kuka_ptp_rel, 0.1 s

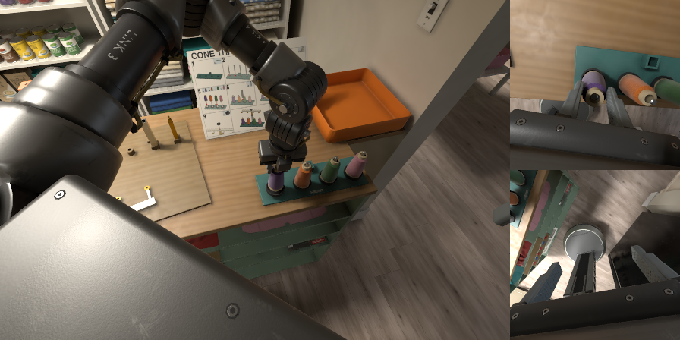R joints 142 36 -106 134 -70 41 -171, 362 -222 1269, 0 0 -100, 0 -100 0, 110. L joints 104 16 -124 114 -64 -7 41, 486 172 990, 15 11 -98, 59 -81 0, 36. Torso joints 838. Base. Head 29 54. Camera 114 35 1524, 51 29 -81, 49 -87 0

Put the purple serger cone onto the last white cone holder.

L: PTP_REL {A1 -0.26, A2 -0.03, A3 -0.10, A4 -0.13, A5 0.08, A6 -0.24, A7 -0.07}
L: GRIP(0.0)
